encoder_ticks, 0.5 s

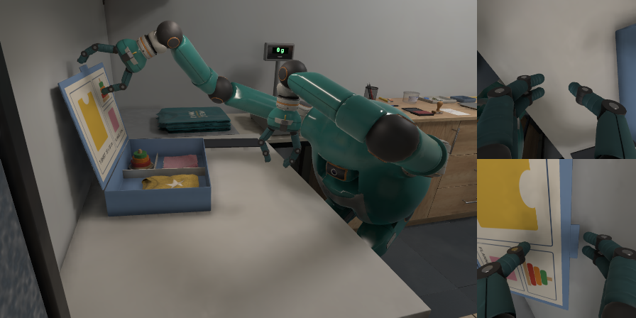R joints 135 63 -48 59 37 -84 39, 793 -394 1101, 79 -39 -47, 42 -21 88, 79, tips 0 -49 145, 12 47 147, -12 47 147. L joints 144 43 -64 103 -71 103 47, 425 -24 901, 8 -2 -100, 65 -76 7, 35, tips 0 27 145, 12 -26 146, -12 -26 146. Torso joints 224. Base. Camera 995 537 1243, -56 -73 -40, -80 59 4
3580,2762,1506,2717,2470,1094,2493,79,0,-49,145,12,47,147,-12,47,147,3686,2539,1316,3224,1246,3216,2580,35,0,27,145,12,-26,146,-12,-26,146,224,0,0,2048

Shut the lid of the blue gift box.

3587,2748,1504,2678,2464,1116,2479,79,0,-49,145,12,48,147,-12,48,147,3686,2539,1316,3224,1246,3215,2580,35,0,28,145,12,-26,146,-12,-26,146,224,0,0,2048
